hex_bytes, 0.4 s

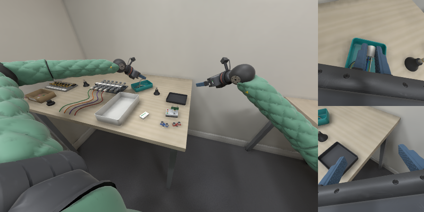R 287 281 607, -32 51 79, 88 -14 45, 110. L -124 341 817, 67 58 47, 57 -1 -82, 17. Camera 427, 0 61 79, 100 0 0

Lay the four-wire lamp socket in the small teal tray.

7FC8058027FF80080100069A86FA2480178F801FF1
